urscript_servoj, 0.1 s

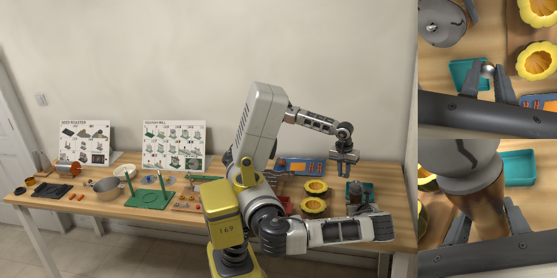R joints 85 9 -125 74 -127 -13 -142, 512 136 70, 23 87 -43, 97 -26 0, 47. L joints 115 37 -122 87 -69 75 82, 501 212 179, 0 0 -100, -64 77 0, 21. Torso joints 406. Base. Camera -162 -960 1080, 9 89 -45, 97 -18 -16
servoj([1.4921, 0.1502, -2.1815, 1.2901, -2.2204, -0.2355, -2.4713]) # right
rq_move(146) # right
servoj([2.0024, 0.6391, -2.1292, 1.5213, -1.2041, 1.3136, 1.4350]) # left
rq_move(207) # left
set_torso([0.406])
set_base([0.000, 0.000, 0.0000])

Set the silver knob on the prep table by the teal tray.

servoj([1.4902, 0.1511, -2.1787, 1.2902, -2.2209, -0.2340, -2.4747]) # right
rq_move(169) # right
servoj([1.9396, 0.6678, -2.1142, 1.5338, -1.2608, 1.2847, 1.1377]) # left
rq_move(255) # left
set_base([0.000, 0.000, -0.0001])
